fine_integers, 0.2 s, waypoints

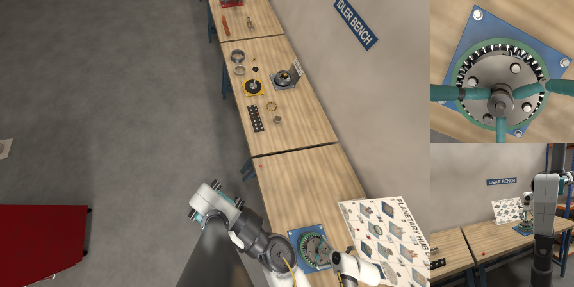R 174 -574 71, -1 -1 -100, -71 -70 1, 35, tips 0 -24 167, 20 11 167, -22 11 168. Base. Camera 18 22 1122, 29 22 -93, 60 -80 0
17432,-57389,7124,28919,-12089,-60,3520,0,-2420,16713,2004,1143,16668,-2219,1092,16771,0,0,0

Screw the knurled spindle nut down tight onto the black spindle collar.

17445,-57378,7105,31176,-3339,-27,4117,0,-2729,16657,2277,1265,16713,-2367,1217,16727,10,-3,0
